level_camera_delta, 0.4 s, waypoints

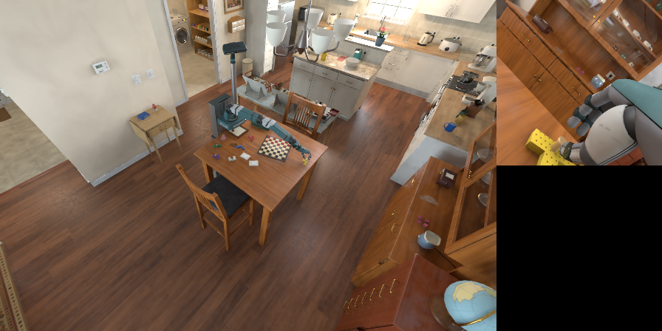R 586 1481 1388, 29 94 -17, 81 -34 -48, 20, tips 16 29 124, 24 65 125, 6 64 125. Base. Camera 1535, 1 76 66, 100 -1 0

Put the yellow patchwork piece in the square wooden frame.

R504519501499500498495t500504500i500497500m500498499
